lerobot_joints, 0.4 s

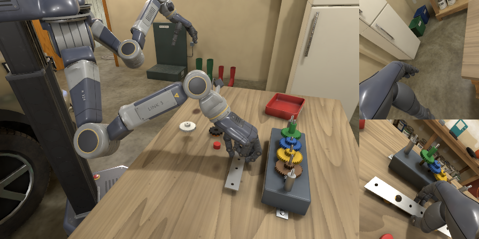R joints 81 44 -57 93 22 -78 26, 460 -535 22, 3 -3 -100, 74 -67 4, 27, tips 15 25 124, 24 67 126, 6 67 125, -10 42 56, -22 42 51. L joints -47 69 51 99 -49 -98 -28, 542 133 186, 0 0 -100, -100 0 0, 96, tips 15 12 123, 21 -106 124, 4 -106 125, -13 -107 122, -28 -104 102. Torso joints 535. Base. Camera 174 -912 429, 25 81 -53, 95 -32 -5
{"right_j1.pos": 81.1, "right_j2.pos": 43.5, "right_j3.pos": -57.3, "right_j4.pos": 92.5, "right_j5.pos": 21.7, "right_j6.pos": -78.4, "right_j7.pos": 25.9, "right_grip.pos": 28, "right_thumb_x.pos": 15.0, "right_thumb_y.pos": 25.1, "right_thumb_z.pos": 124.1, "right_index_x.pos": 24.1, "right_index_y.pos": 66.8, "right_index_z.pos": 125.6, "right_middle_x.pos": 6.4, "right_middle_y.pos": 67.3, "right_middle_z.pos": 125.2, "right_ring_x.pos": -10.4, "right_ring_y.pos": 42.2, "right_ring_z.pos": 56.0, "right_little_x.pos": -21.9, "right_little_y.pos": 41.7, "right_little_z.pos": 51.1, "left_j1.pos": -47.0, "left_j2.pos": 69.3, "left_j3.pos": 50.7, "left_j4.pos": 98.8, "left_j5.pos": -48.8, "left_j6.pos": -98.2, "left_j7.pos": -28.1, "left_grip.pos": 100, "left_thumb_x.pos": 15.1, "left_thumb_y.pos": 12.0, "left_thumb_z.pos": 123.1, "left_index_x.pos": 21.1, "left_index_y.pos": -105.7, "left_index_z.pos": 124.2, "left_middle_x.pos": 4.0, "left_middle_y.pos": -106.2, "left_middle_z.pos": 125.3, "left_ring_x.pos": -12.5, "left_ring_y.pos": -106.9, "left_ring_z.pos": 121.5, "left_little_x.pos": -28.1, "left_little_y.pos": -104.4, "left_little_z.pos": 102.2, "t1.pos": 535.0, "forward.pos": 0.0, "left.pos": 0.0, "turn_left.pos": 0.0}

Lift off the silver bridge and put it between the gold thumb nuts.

{"right_j1.pos": 81.1, "right_j2.pos": 43.5, "right_j3.pos": -57.3, "right_j4.pos": 92.5, "right_j5.pos": 21.7, "right_j6.pos": -78.4, "right_j7.pos": 25.9, "right_grip.pos": 12, "right_thumb_x.pos": 17.4, "right_thumb_y.pos": 42.1, "right_thumb_z.pos": 119.8, "right_index_x.pos": 22.4, "right_index_y.pos": 56.1, "right_index_z.pos": 122.7, "right_middle_x.pos": 6.2, "right_middle_y.pos": 59.3, "right_middle_z.pos": 122.3, "right_ring_x.pos": -10.4, "right_ring_y.pos": 43.2, "right_ring_z.pos": 56.0, "right_little_x.pos": -21.3, "right_little_y.pos": 41.2, "right_little_z.pos": 51.6, "left_j1.pos": -46.9, "left_j2.pos": 69.3, "left_j3.pos": 50.7, "left_j4.pos": 98.9, "left_j5.pos": -48.8, "left_j6.pos": -98.2, "left_j7.pos": -28.1, "left_grip.pos": 100, "left_thumb_x.pos": 15.1, "left_thumb_y.pos": 12.0, "left_thumb_z.pos": 123.1, "left_index_x.pos": 21.1, "left_index_y.pos": -105.7, "left_index_z.pos": 124.2, "left_middle_x.pos": 4.0, "left_middle_y.pos": -106.2, "left_middle_z.pos": 125.3, "left_ring_x.pos": -12.5, "left_ring_y.pos": -106.9, "left_ring_z.pos": 121.5, "left_little_x.pos": -28.1, "left_little_y.pos": -104.4, "left_little_z.pos": 102.2, "t1.pos": 535.1, "forward.pos": -0.1, "left.pos": 0.2, "turn_left.pos": 0.0}
